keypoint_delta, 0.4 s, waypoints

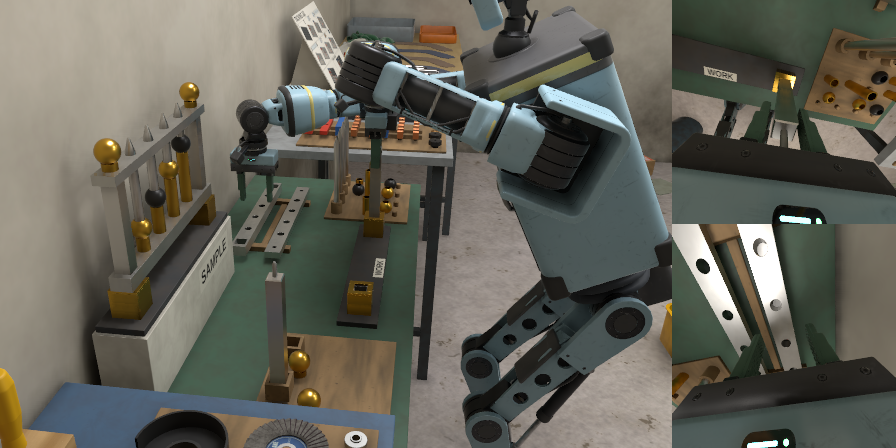R -199 646 1490, 0 100 1, -99 0 14, 58. L 97 520 1418, 0 100 0, 13 0 99, 37. Base. Camera 718, 0 44 90, 100 0 0

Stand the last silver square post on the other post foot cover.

R500500500 L499432496500500501500500501 B500500500
